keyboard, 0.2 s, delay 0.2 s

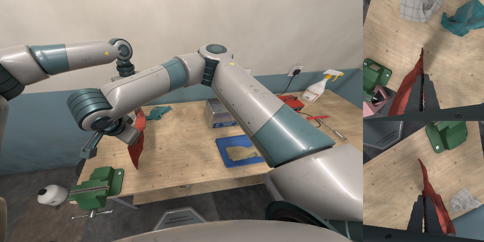R -194 417 271, -5 94 33, -86 -21 46, 5. L -223 417 459, 3 98 -17, 69 11 72, 4. Base. Head -8 48. Camera 1582, 0 75 66, 100 0 0

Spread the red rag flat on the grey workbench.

R> x1 L> x1
